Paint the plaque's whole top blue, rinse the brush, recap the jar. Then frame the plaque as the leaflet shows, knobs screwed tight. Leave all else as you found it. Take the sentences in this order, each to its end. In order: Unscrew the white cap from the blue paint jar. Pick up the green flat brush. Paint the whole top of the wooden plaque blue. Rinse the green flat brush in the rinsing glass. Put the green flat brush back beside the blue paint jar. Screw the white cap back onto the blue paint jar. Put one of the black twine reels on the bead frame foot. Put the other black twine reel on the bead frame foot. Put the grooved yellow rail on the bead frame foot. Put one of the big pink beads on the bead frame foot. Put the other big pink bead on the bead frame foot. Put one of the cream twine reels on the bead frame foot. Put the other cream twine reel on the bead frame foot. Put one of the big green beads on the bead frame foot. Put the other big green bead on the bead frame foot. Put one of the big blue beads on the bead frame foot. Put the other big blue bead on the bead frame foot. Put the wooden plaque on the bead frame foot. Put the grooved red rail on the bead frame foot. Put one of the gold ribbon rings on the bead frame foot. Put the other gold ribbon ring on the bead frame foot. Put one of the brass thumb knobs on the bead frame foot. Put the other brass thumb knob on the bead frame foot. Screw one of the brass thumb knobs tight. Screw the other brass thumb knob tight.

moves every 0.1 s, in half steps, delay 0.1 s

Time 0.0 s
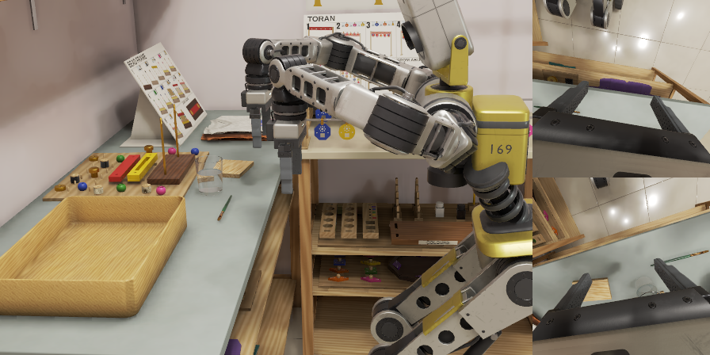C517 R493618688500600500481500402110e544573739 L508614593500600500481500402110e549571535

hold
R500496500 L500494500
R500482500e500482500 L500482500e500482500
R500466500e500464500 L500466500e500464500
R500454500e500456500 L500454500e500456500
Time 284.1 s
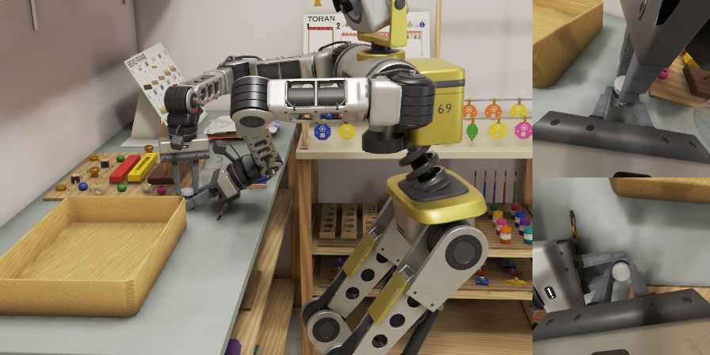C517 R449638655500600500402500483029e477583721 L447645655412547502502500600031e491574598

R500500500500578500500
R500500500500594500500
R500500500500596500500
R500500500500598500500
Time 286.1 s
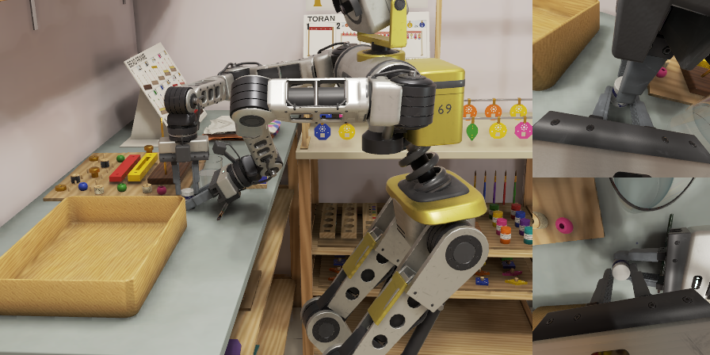C517 R449639655500600500600500500030e478587721 L447645655412547504504500600031e491574597

hold
R499502501500502500500
R499502501500498500517
hold
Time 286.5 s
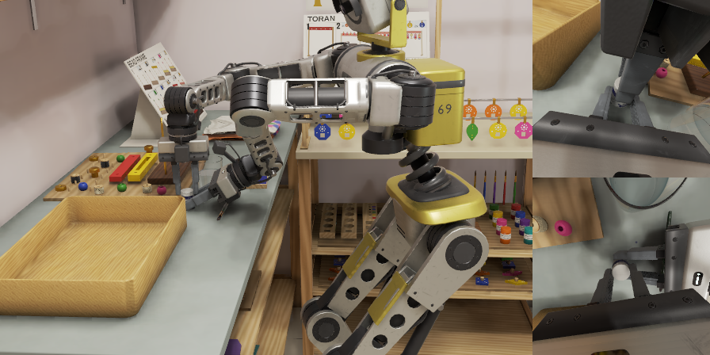C517 R449639655500600500600500500029e478587721 L447645655412547503504500600031e491574598

R500500500
hold
R501498499499498501500
R500488500499484501500
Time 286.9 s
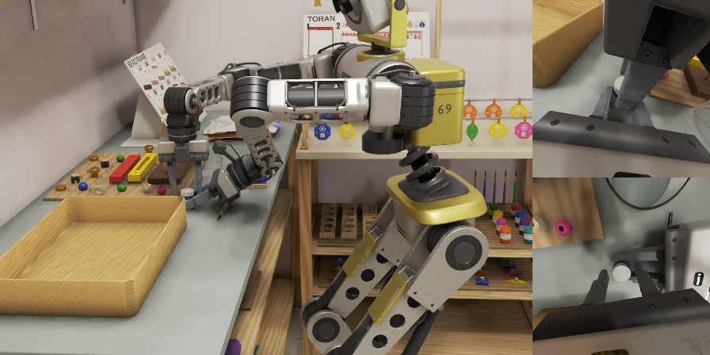C517 R449639655500600500600500500046e478587721 L447645655412547501501500600031e491574598

R500480500500470500500
R500484500501454499500
R500496500500444500500
R500512500500450500500
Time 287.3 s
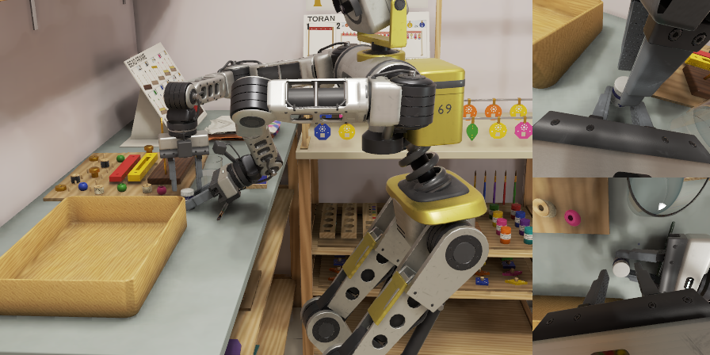C517 R449636655500600500596500528046e478586721 L447645655412547501502500600031e491574598

R500520500500462500500
R500516500500478500500
R501508501500492500460
R500508503500500500460
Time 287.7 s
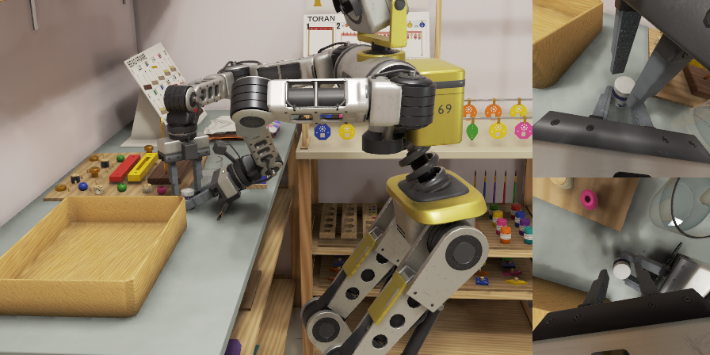C517 R449638655500600500586500550044e478586721 L447645655411546501502500600031e491574598

R500508503500502500460
R499504501500502500490
R499504501500502500490
R499504501501500501490
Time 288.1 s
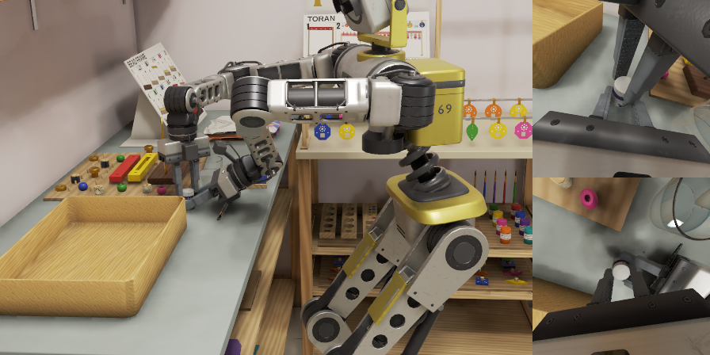C517 R449638655501600500587500550029e478587721 L447645655412547502502500600031e491574598

hold
hold
hold
hold
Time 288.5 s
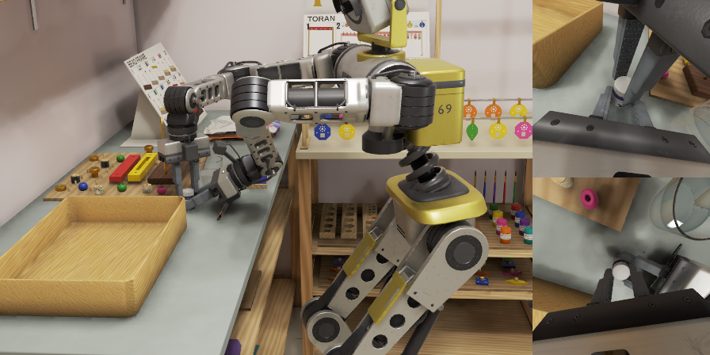C517 R449638655500600500586500550029e478587721 L447645655412547501502500600031e491574598

L500500500500500500527
hold
hold
hold
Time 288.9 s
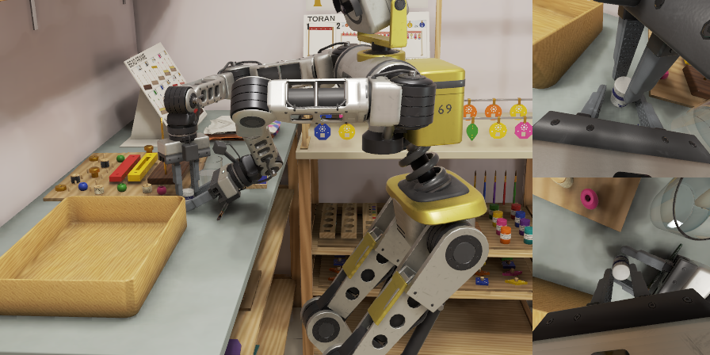C517 R449638655500600500586500550029e478587721 L447645655412547501502500600058e491574598

hold
hold
L503494500
R499504501500502500500 L508486500
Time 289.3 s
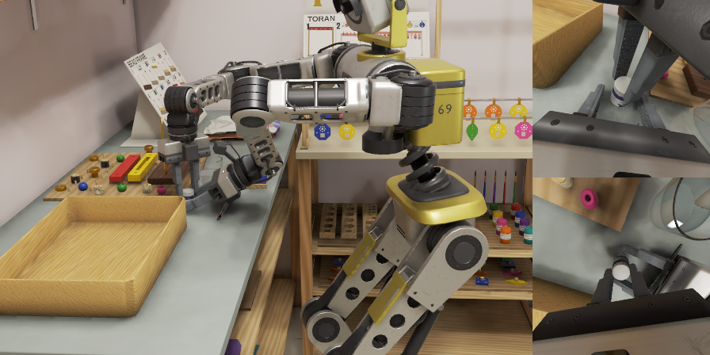C517 R449638655500600500586500550029e478587721 L448645655412547501502500600058e491574598

L516476501
L523464499
L523462499
L517470499
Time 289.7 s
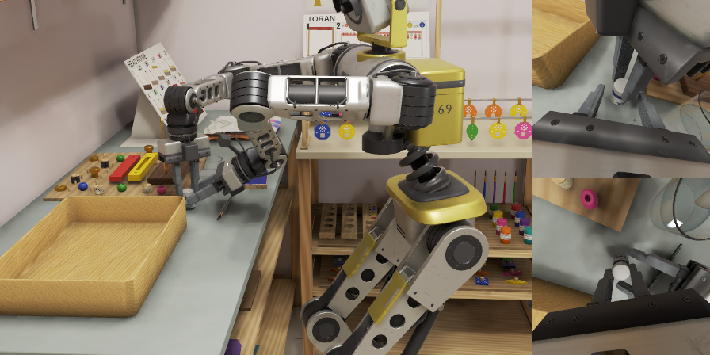C517 R449638655500600500587500550029e478587721 L452638655412547502502500600058e491569597

L510482501
L504494501
L500498500
hold
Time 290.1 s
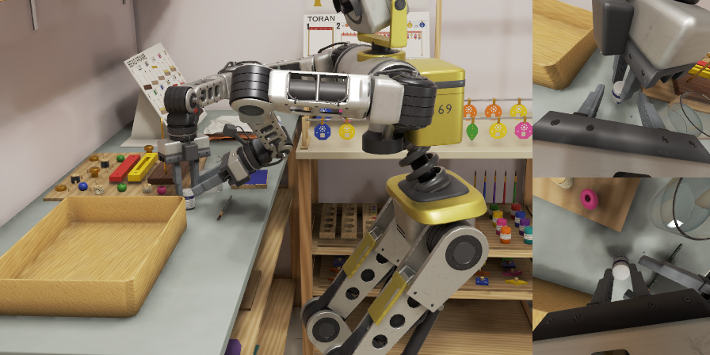C517 R449638655500600500587500550029e478587721 L454635655412547501502500600058e491568596

hold
R497488500500498500500 L516494501
R496476499500492500500 L532484497
R494478495499482501500 L543468486500502497500e504470487
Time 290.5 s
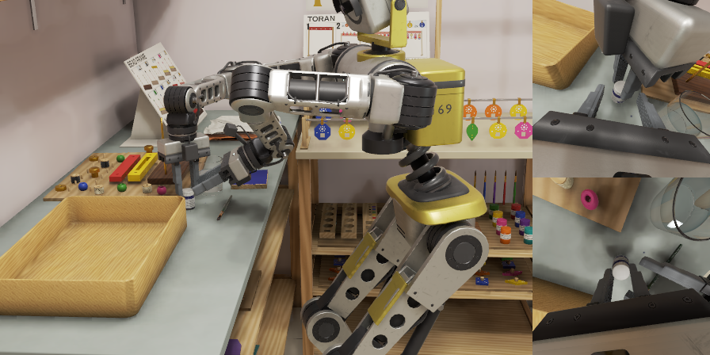C517 R449637655500600500586500552029e478585721 L456634655412547502502500600058e491567596

R491490492500472500500 L544458467498502493500e506454464
R490496490500466500500 L525452444498504487500e513446430
R488498489500464500500 L505450425498506485500e525438397
R487498491500464500500 L496448417498506482500e540438384
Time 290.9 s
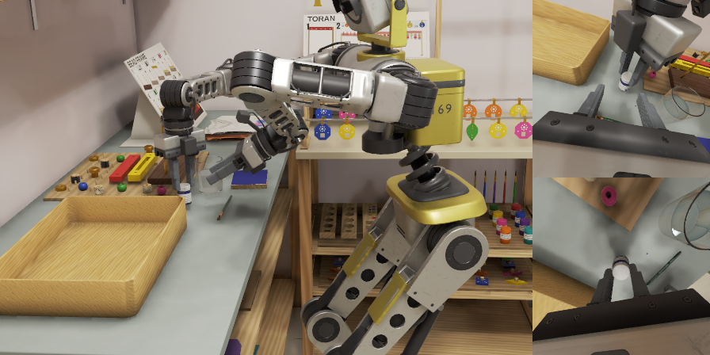C517 R446635653500600500570500572029e477584718 L463623643416554504505501600058e494555581

R488498492500464500500 L494450415498506482500e554446381
R488498492499464501500 L494448415498506482500e568450386
R488498492499464501500 L497450415498508482500e581454393
R488498492500464500500 L499450417497508483500
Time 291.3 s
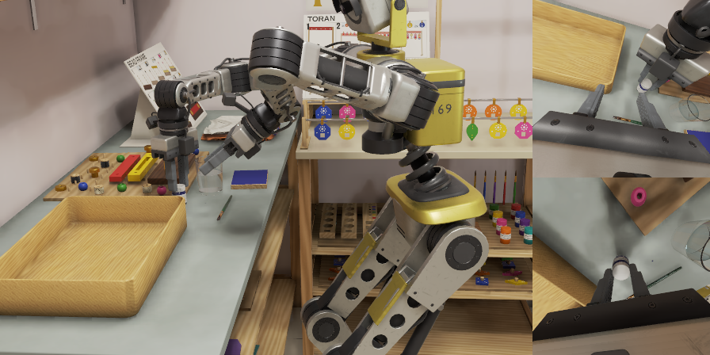C517 R444634651500600500550500587029e476583716 L462613627424564507510501600058e509544556

R488498489500462500500 L496448417497506483500
R487498491501462501500 L496448417498506482500
R488496492501464501500 L496448417499506483503e588494435
R490496490500464500500 L496450419498506485500
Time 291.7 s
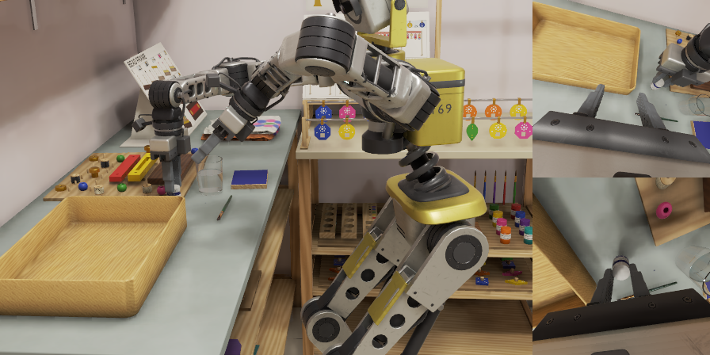C517 R441634649500600500523500597029e476582712 L461601608433574510515501599058e529540538

R488498492500464500500 L498454427498506485500
R488500492500464500500 L498466443498506487500
R487498491500464500500 L500478462497504492500
R487498491500464500500 L499490480498502496500
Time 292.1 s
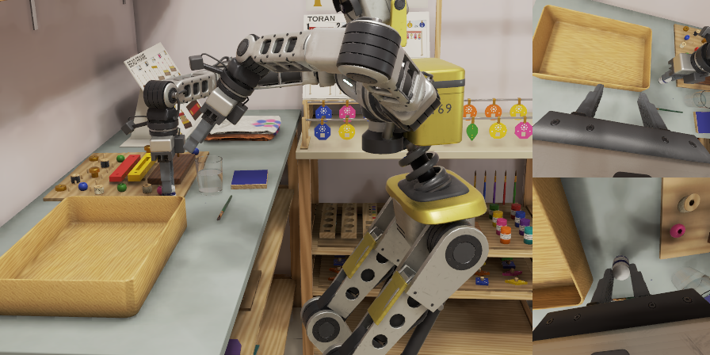C517 R438633647500600500491500600029e475581709 L461592593442581512520500598061e539543531

R488498492499464501500
R488498492499464501500 L500500500
R488496492500464500500
R488496489500462500500
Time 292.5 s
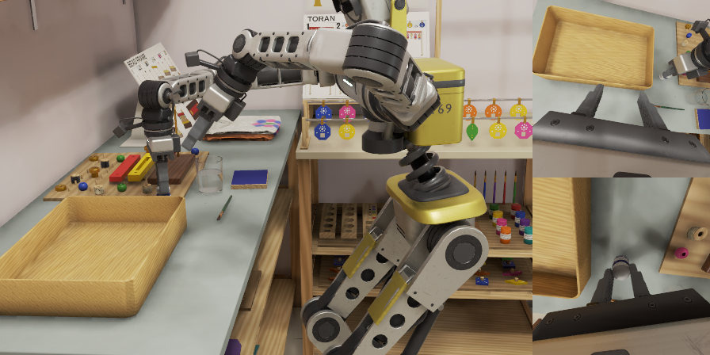C517 R436633645500600500467500594029e475581705 L461591592442581512520500598061e540543531

R488498489500462500500
R488498492500464500500
R488500492500468500500
R491512495500476500500
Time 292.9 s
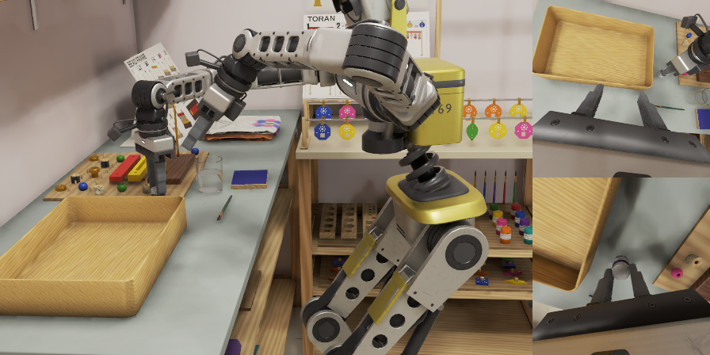C517 R433633643500600500442500581029e475580702 L461591592442581512520500598061e539543531

R496524496500484500500
R499528499
R500524500
R500514500
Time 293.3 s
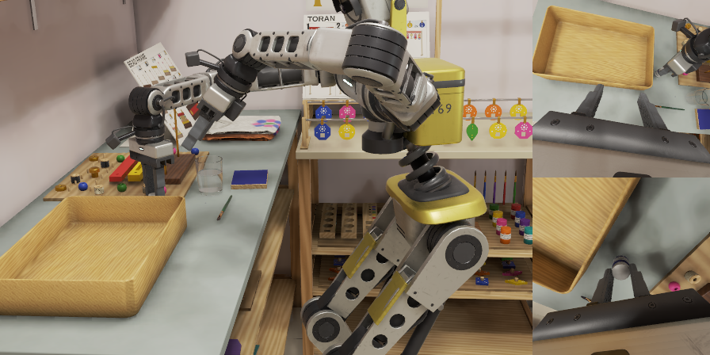C517 R433638642500600500434500575029e475582700 L461591592442581512520500598061e539543531

R500504500
hold
hold
R500502500500500500521
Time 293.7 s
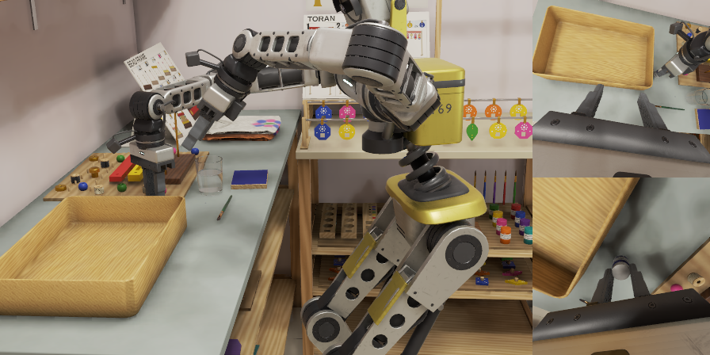C517 R433638642500600500434500575029e475583700 L461591592442581512520500598061e539543531

hold
hold
hold
hold
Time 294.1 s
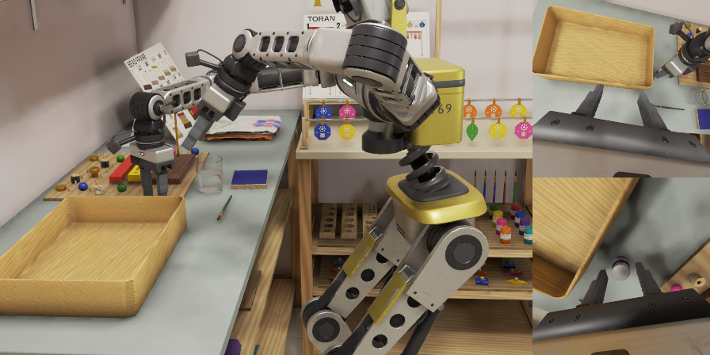C517 R432639642500600500434500575050e475583700 L461591592442581512520500598061e539543531

hold
hold
hold
R500480500 L508500483499494499500
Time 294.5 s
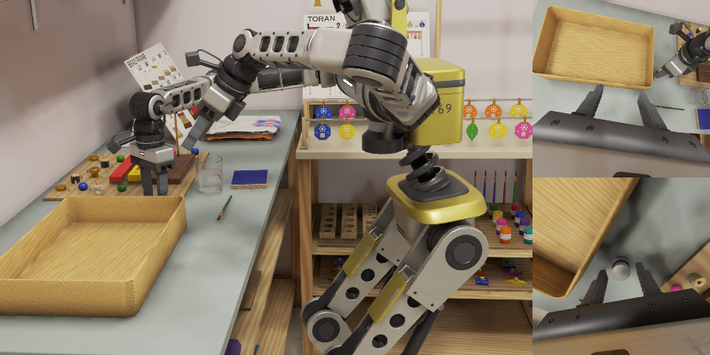C517 R433639642500600500434500575050e475583700 L461591592442581512520500598061e539543531

R500458503499500501500 L516500463500486497500
R506436511497502506500 L529500440500476497500e542514479
R512424525493504510503 L538502421500468497500e554522474
R520424543486508517500 L544500412501466496500
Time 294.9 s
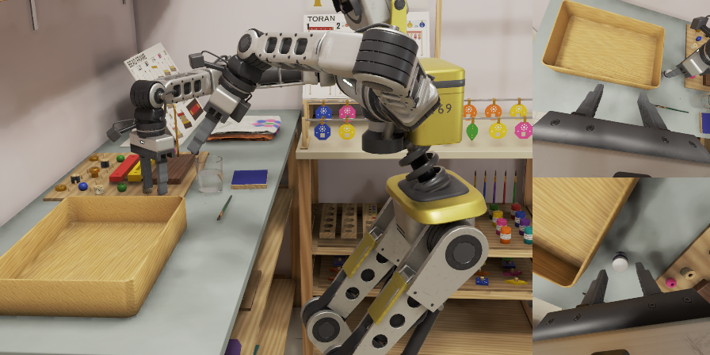C517 R434626645496600497435499576053e475577707 L466592579443582502503500600061e548547526

R527432556482512525500 L544500409501464493500e551552471
R530434561480514528500 L545502408500462494500
R530434564480514528504 L548502405498462496500
R530434564481512526500 L548500405498462496500
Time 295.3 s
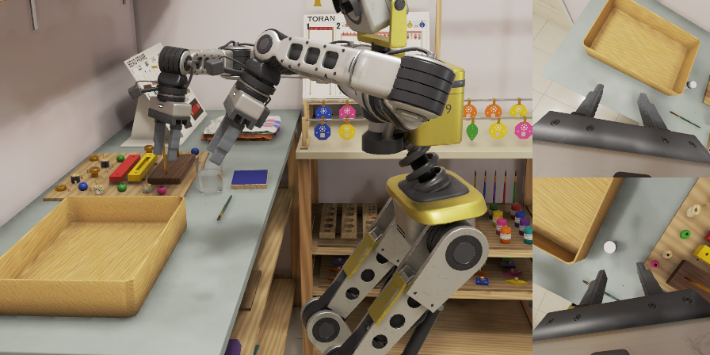C517 R439612657477596486442498582057e481573732 L475592561446584489479499598061e560559520

R529434563481512526500 L545500405499462499500
R529434563481512526500 L545500405497462500500
R527438559482512525503 L546498404496462502500
R521452545488510519500 L548498405496462502500
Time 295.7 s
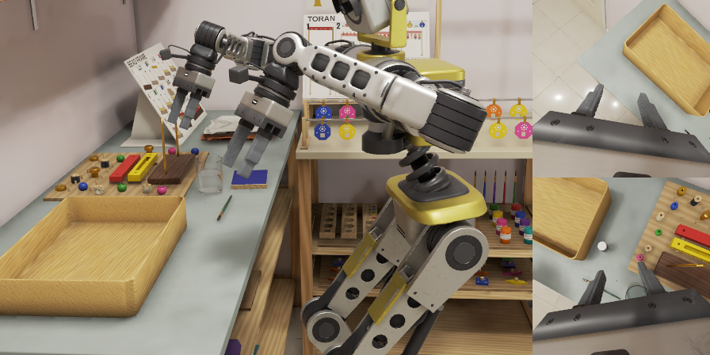C517 R446597671456586476451499587060e493571751 L485592541452584474453500588061e570572519

R514468529492506512500 L546500406497462503500
R506486514495502506500 L542500408496464504500
L542498414494466503500
R499500501 L535500434496474502500
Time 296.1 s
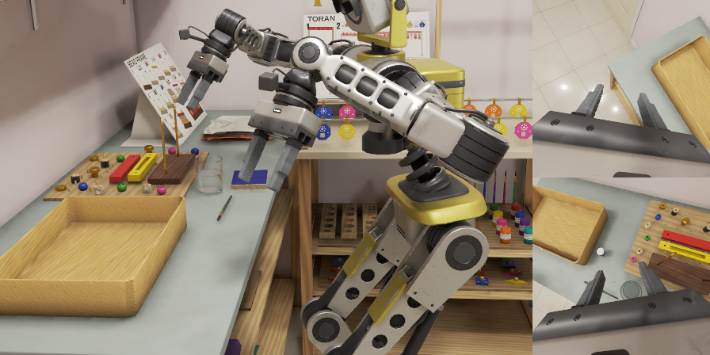C517 R449592676448581473454500589060e498571756 L495592520459582460430500572061e578582520

L524500454499482501500
L512498476499490501500
hold
hold
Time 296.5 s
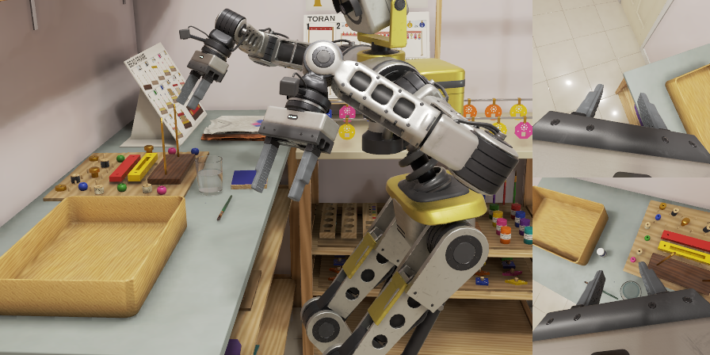C517 R449591676448581473454500589060e498571756 L500591512463581455423500563061e580584520

hold
B500500498
B500500493
B500500485
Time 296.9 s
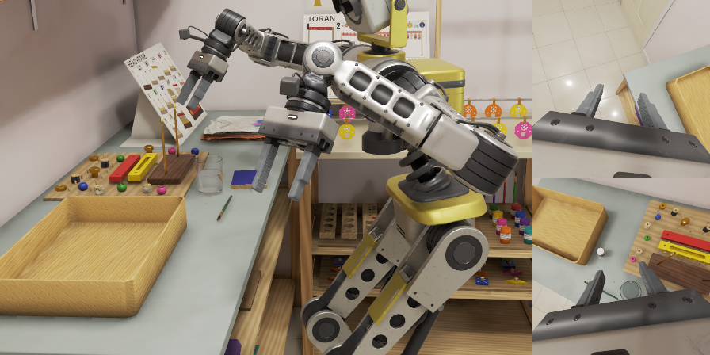C517 R449591677448581473454500589060e498571757 L499591512462581455423500564061e578584520

B500500477
B500500470
L497500500 B500500463
B500500456
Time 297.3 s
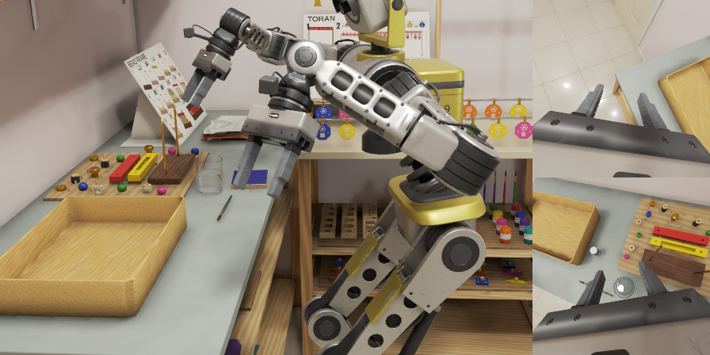C517 R451591686446581477462500592060e508571763 L488591518459581458428500569061e567584520

R500502503 B500500449
B500500443
B500500438
L499500501 B500500434
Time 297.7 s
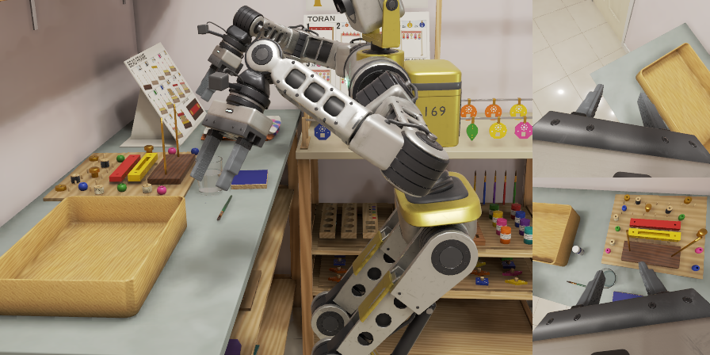C517 R459592705443581486477500597060e529571772 L467591533453581465440500580061e544584522

B500500430
B500500426
R500500500500502500500 B500500423
B500500421
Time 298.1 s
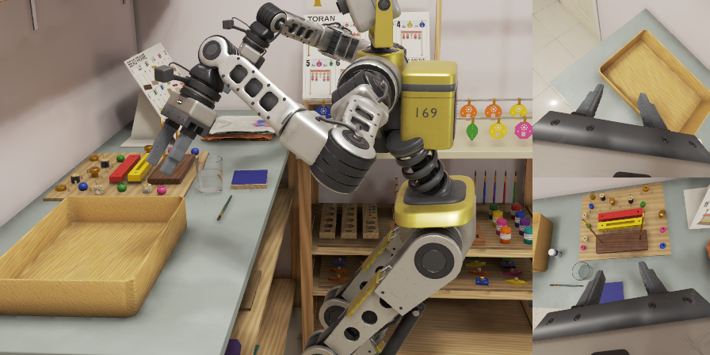C517 R474592729441581499500500600060e558571778 L444591559446581476460500591061e516583532

B500500419
B500500419
B500500419
B500500420
